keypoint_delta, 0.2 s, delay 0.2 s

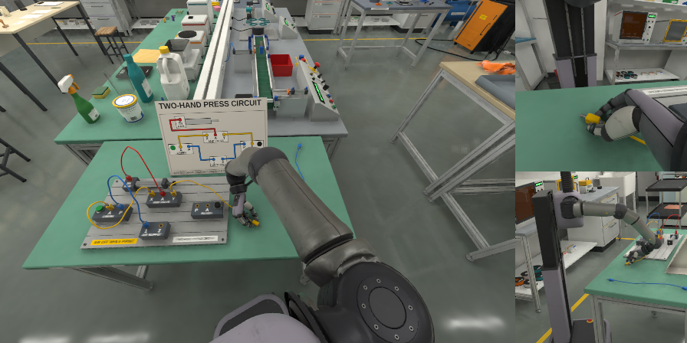R -14 657 286, 62 70 -36, -50 0 -87, 6, tips 13 26 105, 13 53 105, 5 36 62, -8 34 55. Base. Camera 668, 0 79 62, 100 0 0

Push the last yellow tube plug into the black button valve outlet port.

R502495499495501497501501507t500509497i501492498m500500499r500500500 B500500500
